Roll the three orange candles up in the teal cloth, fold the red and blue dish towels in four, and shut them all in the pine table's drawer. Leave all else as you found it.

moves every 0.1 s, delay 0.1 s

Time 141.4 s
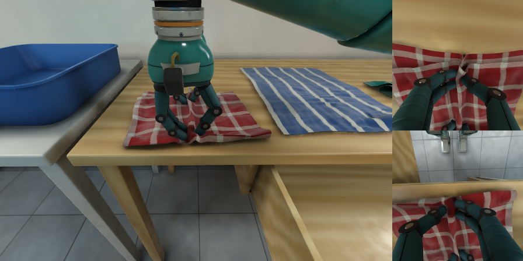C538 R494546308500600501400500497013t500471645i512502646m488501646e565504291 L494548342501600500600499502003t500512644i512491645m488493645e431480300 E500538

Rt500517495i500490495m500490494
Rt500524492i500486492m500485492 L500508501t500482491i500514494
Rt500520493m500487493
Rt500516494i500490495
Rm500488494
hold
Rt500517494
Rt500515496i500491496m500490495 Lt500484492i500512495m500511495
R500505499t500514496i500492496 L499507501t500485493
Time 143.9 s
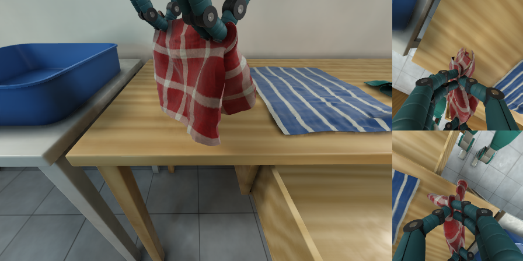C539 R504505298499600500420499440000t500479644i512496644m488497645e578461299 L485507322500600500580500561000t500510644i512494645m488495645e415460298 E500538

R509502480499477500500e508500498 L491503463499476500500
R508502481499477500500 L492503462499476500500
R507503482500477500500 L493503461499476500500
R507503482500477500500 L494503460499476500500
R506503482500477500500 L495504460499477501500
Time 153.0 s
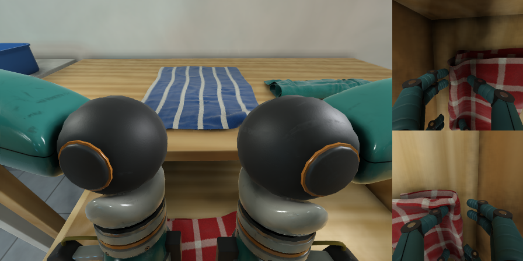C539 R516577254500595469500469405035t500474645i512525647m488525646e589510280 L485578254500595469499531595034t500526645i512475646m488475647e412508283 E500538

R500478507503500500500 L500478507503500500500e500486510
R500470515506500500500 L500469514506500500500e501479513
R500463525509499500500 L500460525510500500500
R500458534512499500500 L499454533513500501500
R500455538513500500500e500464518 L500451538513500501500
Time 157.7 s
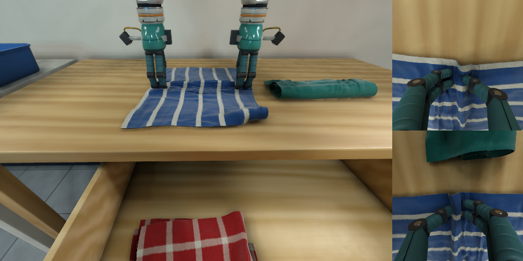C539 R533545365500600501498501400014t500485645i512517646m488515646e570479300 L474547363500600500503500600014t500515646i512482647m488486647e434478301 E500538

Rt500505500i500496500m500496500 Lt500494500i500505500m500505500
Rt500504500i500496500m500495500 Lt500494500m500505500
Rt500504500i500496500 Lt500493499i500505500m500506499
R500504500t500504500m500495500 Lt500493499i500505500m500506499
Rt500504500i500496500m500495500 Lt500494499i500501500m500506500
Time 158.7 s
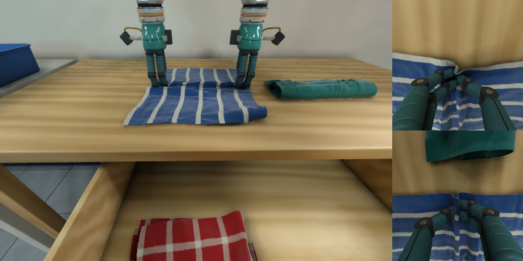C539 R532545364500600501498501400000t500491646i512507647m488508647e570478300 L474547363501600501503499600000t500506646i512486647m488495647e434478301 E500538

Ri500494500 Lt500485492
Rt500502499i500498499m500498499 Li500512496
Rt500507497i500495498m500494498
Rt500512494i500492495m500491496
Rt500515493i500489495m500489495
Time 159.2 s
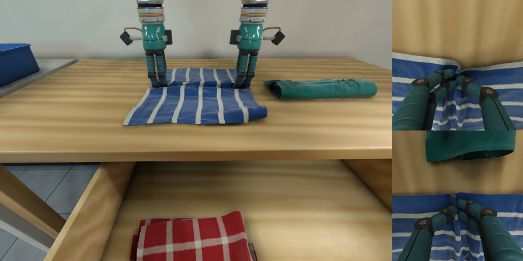C539 R532545365500600501498501400000t500491646i512505647m488506646e569478300 L474547363500600501503499600000t500506646i512487647m488495647e434478301 E500538

hold
R500503500m500491496
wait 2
R500499500t500513494 L499499500
R499494500499501500500 L500494500
R499481499 L501481499
R498469497 L502469498499499500500
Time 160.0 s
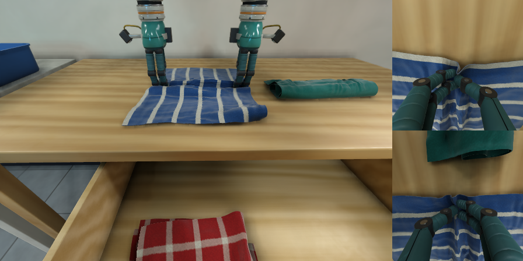C539 R532543364500600500497500400000t500493645i512505646m488505646e569478299 L474545363500600500503500600000t500501644i512492645m488498646e433477300 E500538

R498459496 L502459496
R499453495 L501453494
R500449494 L500449493
R500449494 L500449493t500492496
R500449494 L500449493
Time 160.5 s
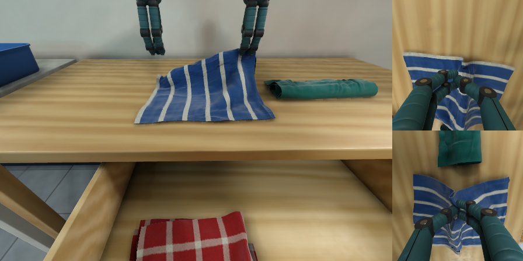C539 R532516362500600500497500400000t500493645i512505646m488505646e575464300 L474518360500600500502500600000t500500644i512493645m488498646e428463301 E500538

R500449494 L500449493500501500500t500494497i500503499m500506497
R500451494 L499451493t500501500i500498501m500501500
R499455493 L500455493t500502500m500500499
R499471491 L500470491t500502500m500500499
R499489489500500499500 L500489489500500500500m500500499
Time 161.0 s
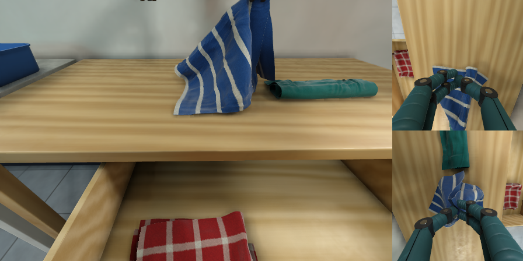C539 R531492357500600500497500400000t500493645i512505646m488505646e575452299 L474494356500600500503500600000t500503644i512492646m488497646e427451300 E500538

R500508485502500499500 L499509485502500500500m500500501
R500520481504500500500 L499521481504500500500m500500501
R499527476504500500500 L499527476504500500500t500501500
R499528472504500500500 L500528473505500500500
R499529469505500500500 L499529470505500500500
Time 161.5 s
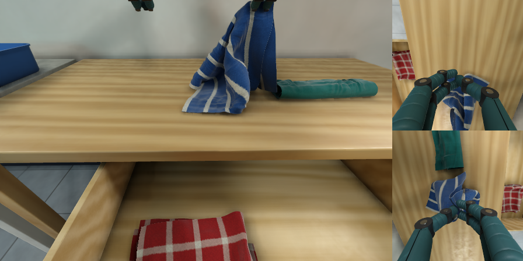C539 R531500348501600506497506400000t500493645i512505647m488505646e585456297 L474502347500600506503494600000t500504644i512492646m488497646e417455298 E500538

R499529467505500501500 L499530468504500500500m500499500
R499529466504500501500 L499530467504500500500
R499529466504500500500 L499530467504500500500
R499530467504500500500 L499530467504500500500
R499529467504500500500 L499530467504500500500t500501500
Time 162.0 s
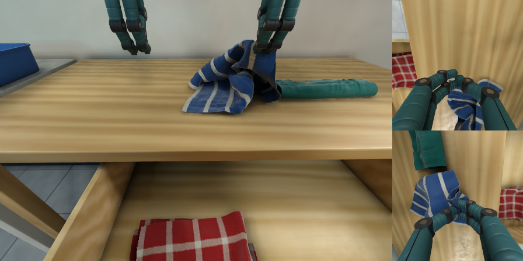C539 R530518329501599517496517401000t500493645i512505647m488505646e599466290 L474520328500599516503484599000t500504644i512492646m488497646e403464293 E500538

R499529466504500500500 L499530467505500500500
R499529467504500500500 L499530468505500500500
R499528469504500500500 L499528469504500500500
R499527471503500500500 L499527472503500500500t500501500
R499523477502500500500 L500523478m500498500
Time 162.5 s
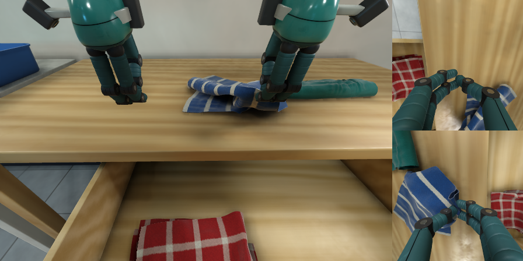C539 R530533312501597525496525403000t500493645i512505647m488505646e603475287 L473535311501597525503475597000t500504644i512492646m488497646e398474290 E500538

R499519483 L500519483501500500500
R499513489 L500513489
R500508493 L500509494t500501500
R500503497 L500504498
hold
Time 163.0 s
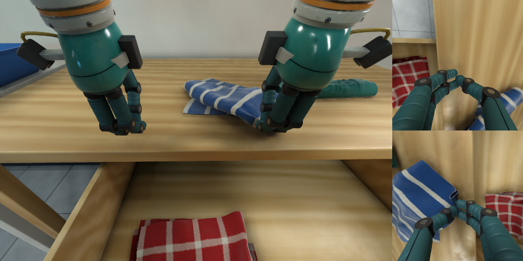C539 R530539306501597525496525403000t500493645i512505647m488505646e604479286 L473542306501597526503474597000t500505643i512492646m488496646e398478289 E500538

L500500500
hold
R500499501t500515492i500488494m500490495 Li500499500
R499495503500500499500t500518491i500486493m500487494 L498497502499500498500t500510502i500491501m500490502
R498489506499500497500t500518490i500485493 L496493505498500495500t500528503i500477502m500475503
R496480510497500495500t500518490 L492487509497500491500t500536502i500471501m500463501
R494473514496500493500 L490483511496501487500t500530500i500474500
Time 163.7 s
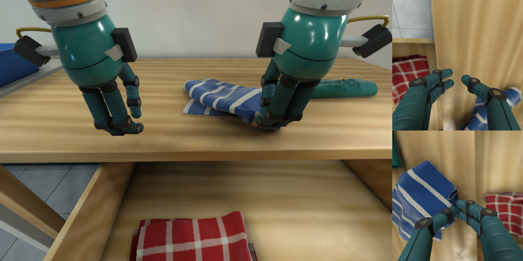C539 R529536308504597524497524403000t500493645i512505646m488505646e602478287 L472540307506597524502476597027t500523646i512478648m488480648e395477287 E500538

R493468517495500492500 L488481513496501485500m500482499
R493467518495500492500e476475516 L488481514496501485500t500506499m500493499
R494465518495500491500e475465514 L490481515496501484500e476486478
R494465517496500491500e474457512 L493482516496502483500m500499499
R493463518496501491500e475452508 L495484516496502483500
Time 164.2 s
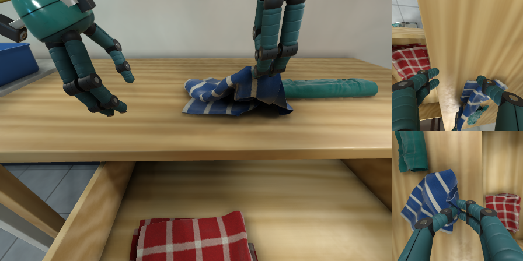C539 R526518317519597515500515401000t500493645i512505646m488505646e590465295 L467529314533593516498484599071t500545645i512457647m488457647e380470276 E500538

R495464518496501491500e473456505 L496488516496502482500t500499500m500500499
R494462518497501491500e472457502 L497487518497502482500
R494463518497501491500e471458499 L497488518497502482500
R495463518497501491500e469461497 L497487517497503482500
R495462518497501492500e469463494 L497487517497503482500
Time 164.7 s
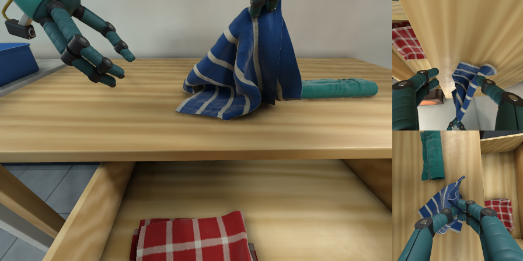C539 R523497326535594508500509400000t500493645i512504646m488505646e575441297 L466522323562578508497492600070t500544645i512457647m488457646e374471268 E500538

R495463517497501492500e467467493 L498488517497503482500
R495463516497501491500e463470491 L499488516497502483500
R496465512498501492500e466472489 L501491514497502484500
R497466508498501493500e471474486 L503493511498502486500
R499467504498501494500e474477486 L506494509499501487500
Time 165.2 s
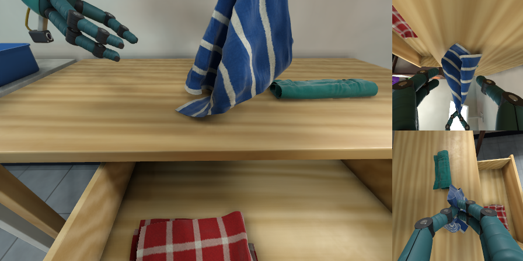C539 R521475334549587501498503400000t500493645i512504646m488505646e554421291 L466515332585553500501499600070t500544645i512457647m488457646e377481269 E500538

R499468501499500494500e476479486 L507494508499501488500
R500470501499500494500e477482486 L507496507499501489500
R500472501499501495500e478485486 L507496506500501490500
R500480500499501496500e484492491 L505498504499501493500
R500486500 L503498503499501495500
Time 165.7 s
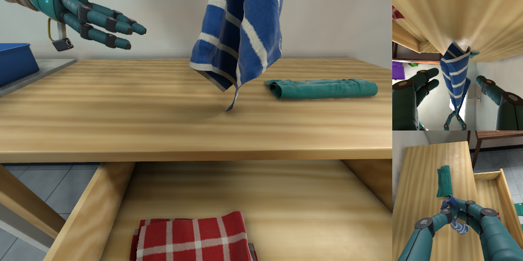C539 R521461334556583499497501400000t500493645i512504646m488505646e544413285 L470513335593537498502500600070t500544645i512457647m488457646e380488270 E500538

R500492500500500499500 L502498502
hold
hold
hold
hold
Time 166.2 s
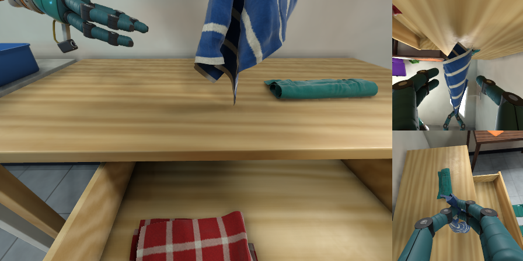C539 R521458334558582499497500400000t500493645i512504646m488505646e542412284 L470512336594534497503500600070t500544645i512457647m488457646e381490271 E500538

hold
hold
hold
hold
hold
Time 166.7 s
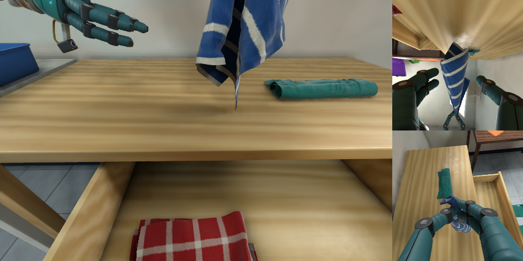C539 R521458334558582499497500400000t500493645i512504646m488505646e542412284 L470512336594534497503500600070t500544645i512457647m488457646e381490271 E500538

hold
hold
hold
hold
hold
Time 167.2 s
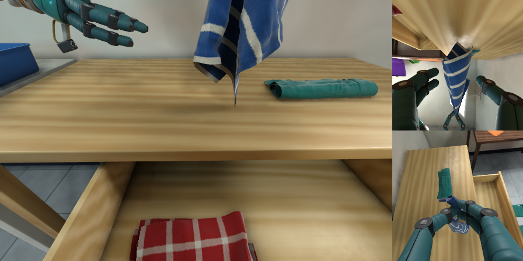C539 R521458334558582499497500400000t500493645i512504646m488505646e542412284 L470512336594534497503500600070t500544645i512457647m488457646e381490271 E500538

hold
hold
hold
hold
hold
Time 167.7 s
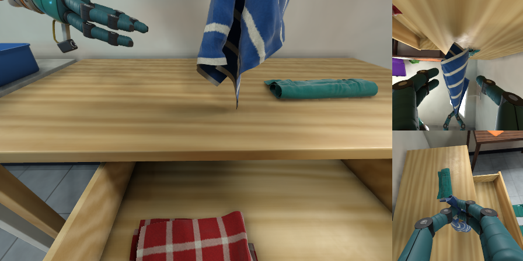C539 R521458334558582499497500400000t500493645i512504646m488505646e542412284 L470512336594534497503500600070t500544645i512457647m488457646e381490271 E500538

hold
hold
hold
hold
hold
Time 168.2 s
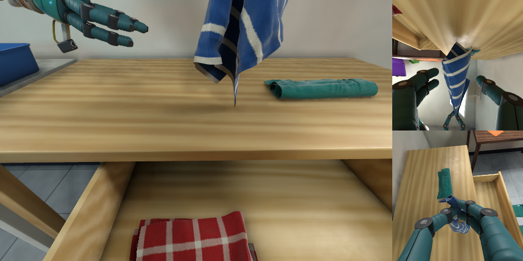C539 R521458334558582499497500400000t500493645i512504646m488505646e542412284 L470512336594534497503500600070t500544645i512457647m488457646e381490271 E500538

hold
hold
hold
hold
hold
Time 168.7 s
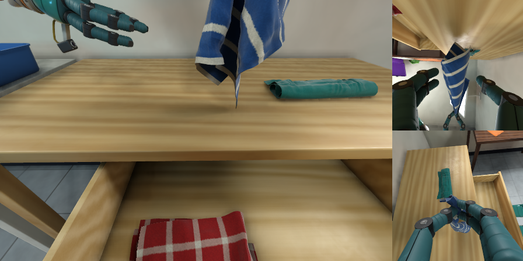C539 R521458334558582499497500400000t500493645i512504646m488505646e542412284 L470512336594534497503500600070t500544645i512457647m488457646e381490271 E500538

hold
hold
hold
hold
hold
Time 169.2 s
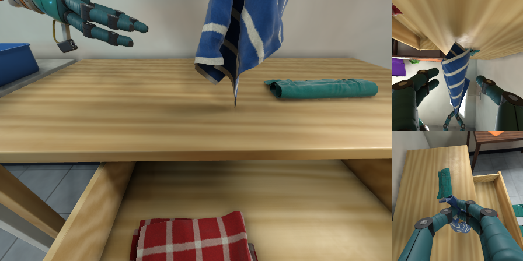C539 R521458334558582499497500400000t500493645i512504646m488505646e542412284 L470512336594534497503500600070t500544645i512457647m488457646e381490271 E500538

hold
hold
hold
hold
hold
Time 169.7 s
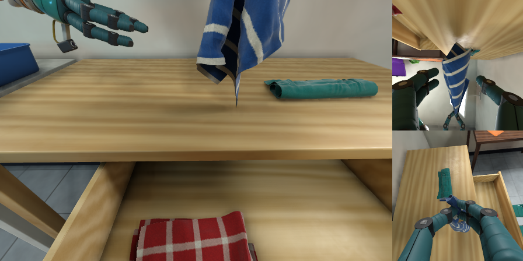C539 R521458334558582499497500400000t500493645i512504646m488505646e542412284 L470512336594534497503500600070t500544645i512457647m488457646e381490271 E500538

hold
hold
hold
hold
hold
R500499500500502500500 L500499499500499500500t500495500i500505499m500505500
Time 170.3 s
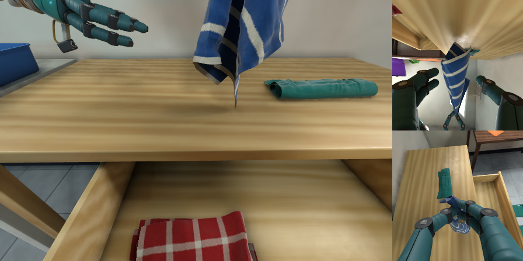C539 R521458334558582499497500400000t500493645i512504646m488505646e542412284 L470512336594534497503500600070t500544645i512457647m488457646e381490271 E500538

R500499500501504501500 L501498498500498500500t500488500i500512499m500512500
R500499500502506502500 L502497498500497500500i500512500m500512500
R501497501503509502500 L503497497500497500500t500495499i500504500m500504500
R501496501504512502500 L503496496500496500500t500498500i500502500m500502500
R501496500505515503500 L503494495500494501500t500495500i500504500m500503500
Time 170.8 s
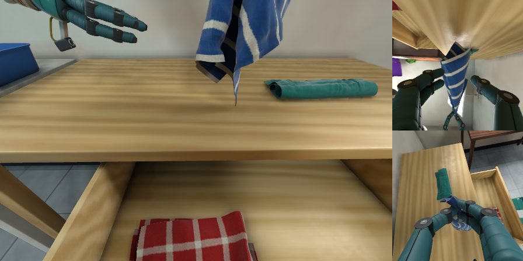C539 R521457334555583495486504401000t500493645i512504646m488505646e542413285 L471511335594534502498501600049t500533645i512467647m488467646e380489269 E500538

R501496499505516503500e499498498 L504493495500493501500t500487498i500510499m500509499
R502495500505517503500e498498497 L505493494500493500500t500498500i500502500m500502500
R501495500506517503500e499498498 L505494494500493500500t500504500i500498500
R501496500505517503500e502499498 L504494494500493501500t500506501
R502495500505517504500 L505493495500494501500
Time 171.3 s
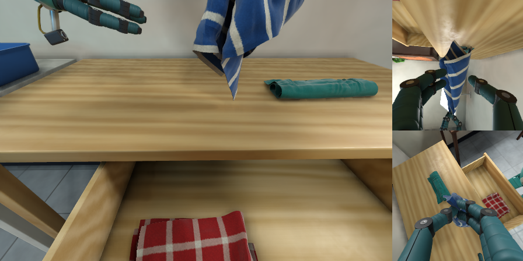C539 R521455334547587488456511411000t500493645i512504646m488504646e541412284 L474507332593535514485500599042t500530645i512471646m488471646e375485265 E500538

R502496499506517504500 L505494495500494500500
R502498500506517503500 L505496496500494500500
R501497499505517503500 L504496496500495500500
R501498499505517504500 L504496497500496500500
R501499499505517504500 L504496498500496500500
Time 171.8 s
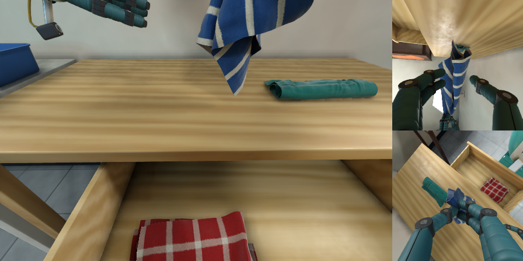C539 R522453334536592483429515431000t500493645i512504646m488504646e544411284 L476505330590536524475500597044t500531645i512470646m488470646e372480262 E500538

R502499500506517503500 L505497499500496500500
R502500499506517503500 L504498499500496500500
R501500499505516504500 L504498498500497501500
R501499499505516504500 L504497498500497501500
R501500499505517504500 L505498499500496500500
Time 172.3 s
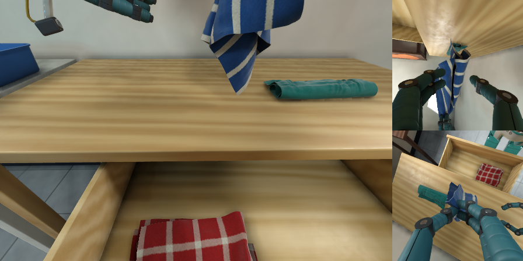C539 R522453333524596483411515458000t500493645i512504646m488504646e550408283 L478503330588537530468500595044t500531645i512470646m488470646e371476262 E500538

R501500498506517503500 L505498499500496500500
R502500498506517503500 L504498498500496500500
R502499499505517504500 L504497499500496500500
R501500499505517504500 L505498499499497500500
R501499499506517504500e516494494 L504498499499497501500
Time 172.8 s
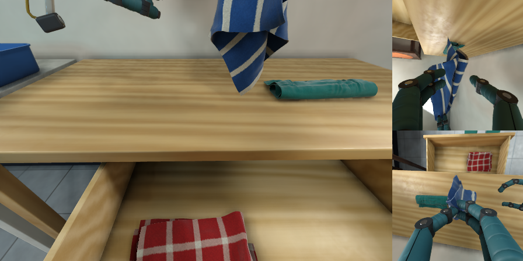C539 R523453333513598487401512490000t500493645i512504646m488504646e557405280 L481502329586537536461500592044t500531645i512470646m488470646e371469263 E500538

R501499498506517503500 L504498499500496501500
R502500498505517503500e517497496 L504497498500496500500e502485504
R501500499505516504500 L504497498500497500500e500494501
R501500499505515504500e516498496 L504499499500497500500e501500501
R500499499504513503500 L504498499500497500500e502505502
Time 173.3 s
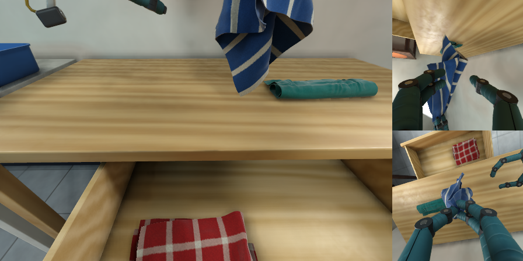C539 R523453332503600496403504525000t500493645i512504646m488504646e568402276 L483500329583537542455499589044t500531645i512470646m488470646e372462265 E500538

R501499499503511502500 L503498499500497500500
R501500499503508501500 L501499499
R500500500502504501500 L501499500500499500500
R500500500
R500500500500501500500
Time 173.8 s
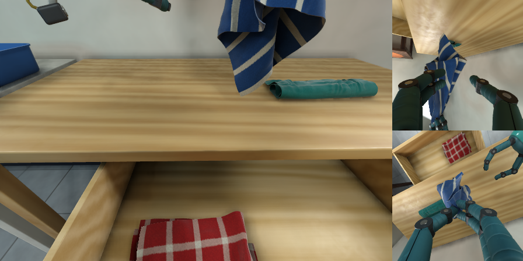C539 R523453332500600500407500537000t500493645i512504646m488504646e570400274 L484500328581537544452499588044t500531645i512470646m488470646e372465265 E500538

hold
hold
hold
hold
hold
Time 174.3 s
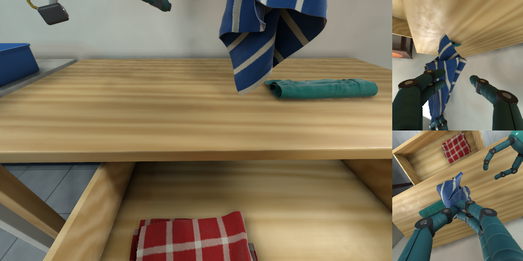C539 R523453332500600500407500537000t500493645i512504646m488504646e570400274 L484500328581537545452499588044t500531645i512470646m488470646e372465265 E500538

hold
hold
hold
hold
hold
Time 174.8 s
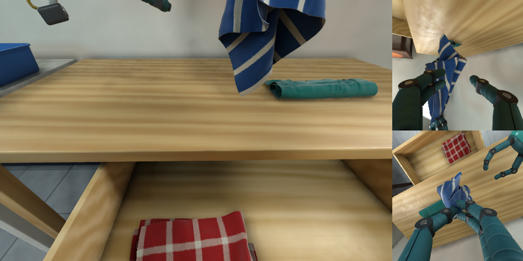C539 R523453332500600500407500537000t500493645i512504646m488504646e570400274 L484500328581537545452499588044t500531645i512470646m488470646e372465265 E500538

hold
hold
hold
hold
hold
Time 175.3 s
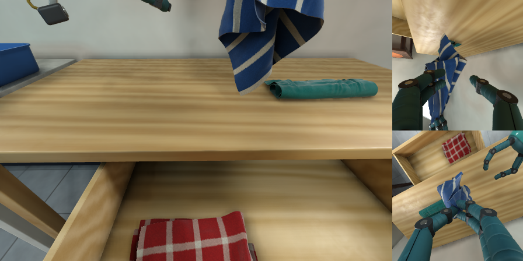C539 R523453332500600500407500537000t500493645i512504646m488504646e570400274 L484500328581537545452499588044t500531645i512470646m488470646e372465265 E500538

hold
hold
hold
hold
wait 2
L502501502500503500500t500499500i500501500m500501500
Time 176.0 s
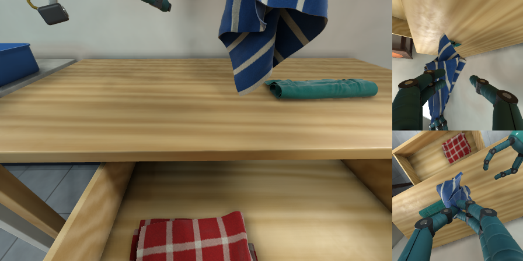C539 R523453332500600500407500537000t500493645i512504646m488504646e570400274 L484500328581537545452499588044t500531645i512470646m488470646e372465265 E500538

L502501506502505499500t500498500
L501501511503505500500t500492498i500506499m500506499e504500506
L501501509503506500500t500498500i500501500m500501500e502525502
L502501507502507499500t500492498i500507499m500506499
L501499507503507498500t500501501i500501501m500500501
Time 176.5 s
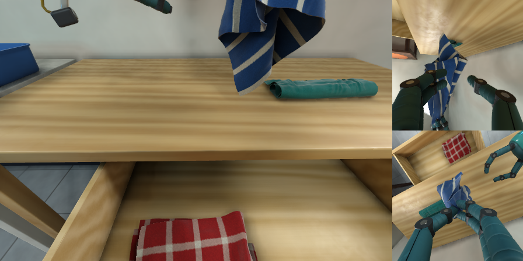C539 R523453332500600500407500537000t500493645i512504646m488504646e570400274 L485500332585536538461497592037t500527645i512473646m488473646e374469268 E500538

L503501511504510499500t500496500i500504500m500504500
L504502516506513499500t500504502i500498501m500499501
L505502520507516498500t500503501
L505502521508517497500i500498500
L507502520508516497500
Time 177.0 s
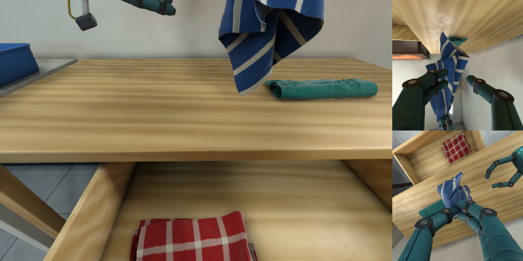C539 R523453332500600500407500537000t500493645i512504646m488504646e570400274 L487501339593530520483489598035t500527646i512474647m488475647e384489274 E500538

L511502520507516498500m500499500
L515502521507516498500
L520503521507516498500
L522504521507516498500
L522504520507515499500
